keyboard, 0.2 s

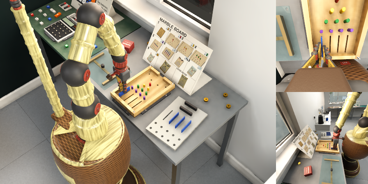R -157 1445 1218, 0 100 0, 65 0 -76, 4. Camera 1499, -4 77 64, 100 5 0

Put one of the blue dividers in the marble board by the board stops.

> a1 f1 s1 x4
